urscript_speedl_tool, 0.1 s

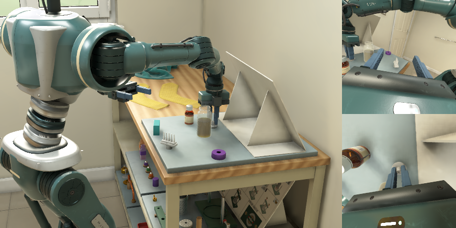R 167 647 1598, 0 100 -1, 97 0 25, 13. L -113 518 1542, 70 -7 -71, -71 -1 -70, 80. Base. Camera 692, 0 36 93, 100 -1 0

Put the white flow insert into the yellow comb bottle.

speedl(in_tool([-0.001, 0.001, -0.066, 0.00, 0.00, -0.13]), a=5) # right
rq_move(231) # right
speedl(in_tool([0.000, 0.000, 0.000, 0.00, 0.00, 0.00]), a=5) # left
rq_move(70) # left
set_base([0.000, 0.000, 0.00])
